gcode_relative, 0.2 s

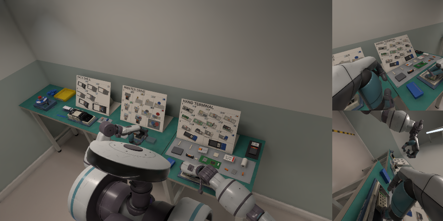R 562 59 42, 49 22 -85, 0 97 26, 36, tips 20 19 153, 21 95 155, 9 55 83. L 551 370 189, 4 -40 -92, -96 25 -15, 14, tips 24 -34 133, 26 -82 135, 9 -54 93. Base. Camera -170 -356 1259, 63 44 -64, 47 -87 -13

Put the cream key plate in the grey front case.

T1 G91 G1 X0.4 Y1.0 Z3.9 A0.0 B0.0 C0.0 S20.7
T1 M100 (thumb) 0.1 1.0 0.0
